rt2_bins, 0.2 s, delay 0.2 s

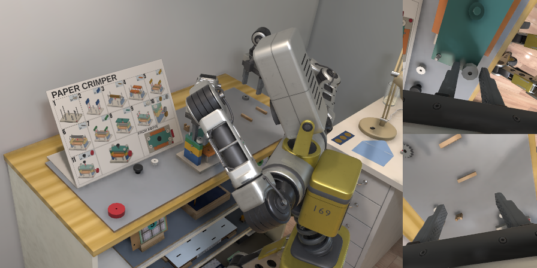R 359 -517 169, 0 1 -100, -86 51 0, 80. L 387 -123 132, 0 0 -100, -99 14 0, 32. Base. Camera -96 1053 1016, 31 -77 -56, -89 -44 10

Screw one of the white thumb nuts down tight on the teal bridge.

0 128 128 128 128 128 128 70 128 128 128 128 128 49 255 128 128 128
